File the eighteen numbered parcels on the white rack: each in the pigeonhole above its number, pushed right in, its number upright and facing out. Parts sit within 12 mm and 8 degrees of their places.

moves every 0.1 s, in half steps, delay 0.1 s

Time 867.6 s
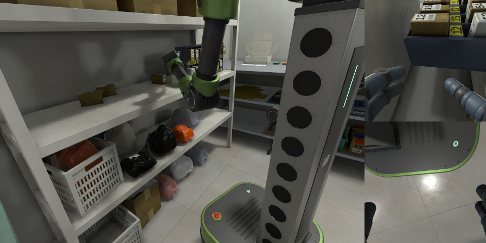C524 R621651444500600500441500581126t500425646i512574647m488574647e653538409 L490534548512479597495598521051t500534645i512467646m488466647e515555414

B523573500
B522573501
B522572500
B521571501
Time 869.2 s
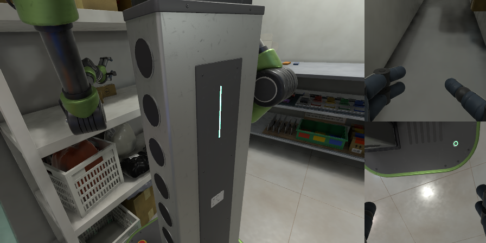C524 R532651412500600500440500580126t500425646i512574647m488574647e564538378 L400534516512479597495598522051t500534645i512467646m488466647e425555382

hold
hold
hold
hold
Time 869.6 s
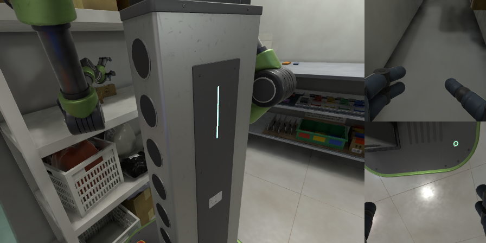C524 R531651412500600500440500580126t500425646i512574647m488574647e563538377 L399534515512479597495598521051t500534645i512467646m488466647e425555381

hold
L495502497499504508500
L490504498499510520500
L480508496498518537500
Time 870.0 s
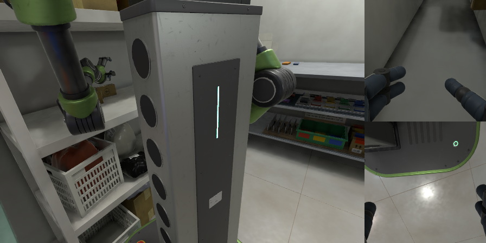C524 R531651412500600500440500580126t500425646i512574647m488574647e563538377 L399534515512479597494597521051t500534645i512467646m488466647e425555381

L471512494497526551500
L462516493496532562500
L458518492497538569500
L458518492497540572500
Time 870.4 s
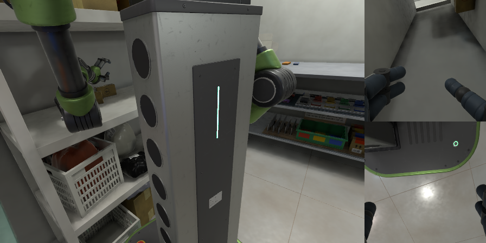C524 R531651412500600500440500580126t500425646i512574647m488574647e563538377 L395536515529486595472593522051t500534645i512467646m488466647e421553384

L458518492498540574500
L459520493498540574500
L459520493498540574500
L461522492497542575500
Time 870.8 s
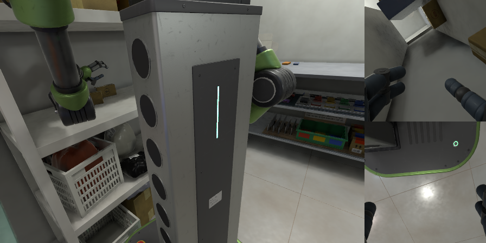C524 R530651412500600500440500580126t500425646i512574647m488574647e563538377 L388540513552505585442575531051t500534645i512467646m488466647e413549391

L460522490498542574500
L462524491498542574500
L464526492500542572500
L465530494500542572500
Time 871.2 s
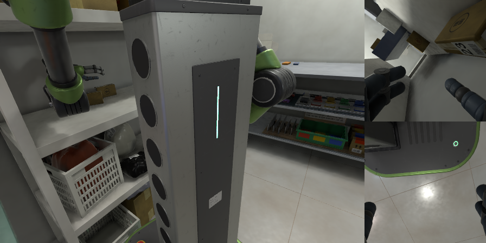C524 R530651412500600500440500580126t500425646i512574647m488574647e563538377 L382544512564531570425547547051t500534645i512467646m488466647e406544397

L469532495501542571500
L473530497502540565500
L482528497502534557500
L489520499500526543500
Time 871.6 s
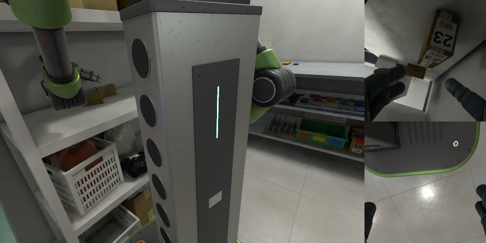C524 R530651412500600500440500580126t500425646i512574647m488574647e563538377 L377550511562554557425519564051t500534645i512467646m488466647e403540401

L494516500500518530500
L497506500499510517500
hold
hold
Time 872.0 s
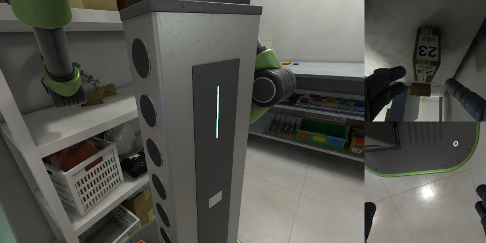C524 R531651412500600500440500580126t500425646i512574647m488574647e563538377 L374554511555569547434501575051t500534645i512467646m488466647e402539403

hold
L506512500
L510524505501500502500
L514538507
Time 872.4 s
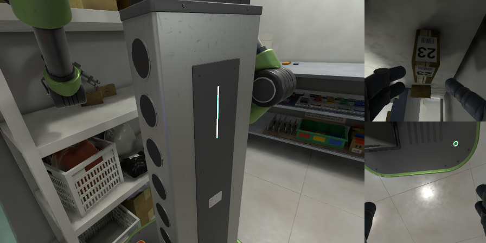C524 R531651412500600500440500580126t500425646i512574647m488574647e563538377 L375555511554570547434501575051t500534645i512467646m488466647e403539403

L512542508
L511540506
L510536505
L507522502
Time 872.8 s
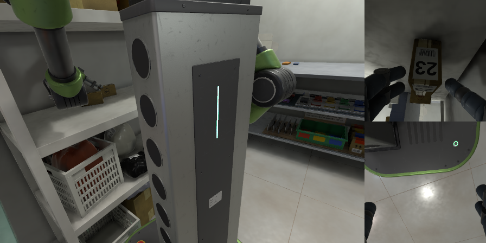C524 R531651412500600500440500580126t500425646i512574647m488574647e563538377 L376562513554570547434500575051t500534645i512467646m488466647e404540402

hold
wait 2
Lt500496500i500504500m500504500
Lm500505500
Lt500495500i500504500
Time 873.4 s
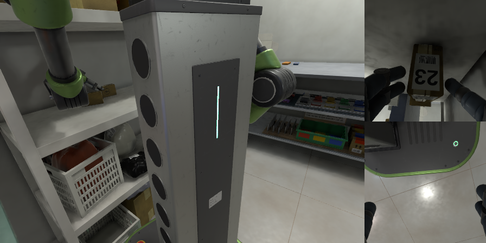C524 R531651412500600500440500580126t500425646i512574647m488574647e563538377 L377564513554570547434500575050t500534645i512467646m488467647e405541402

Lt500495500i500504500m500505500
Lt500495500i500504500m500505500
Lt500496500i500504500m500505500
Lt500496500i500504500m500505500
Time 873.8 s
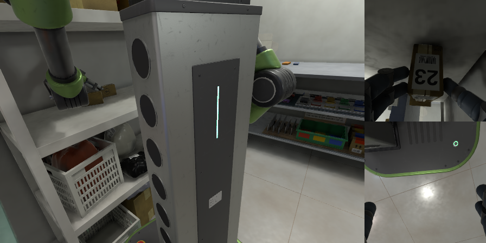C524 R531651412500600500440500580126t500425646i512574647m488574647e563538377 L377564513554570547434500575039t500528645i512472646m488472647e405541402

Lt500499500i500500501m500501500
Lt500496499i500502500m500503499
Lt500492497i500505498m500506498
Lt500490497i500508498m500508498
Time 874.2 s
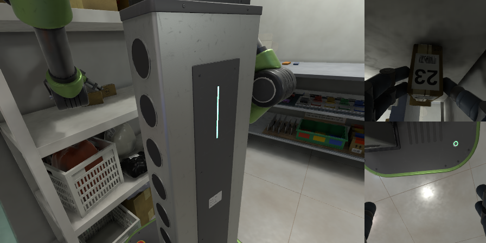C524 R531651412500600500440500580126t500425646i512574647m488574647e563538377 L377564513554570547434500575037t500527646i512473647m488473647e405541402

Lm500508498
Lt500491498i500508498m500509498
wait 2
L502484499
L503468497
L509450495502494499500
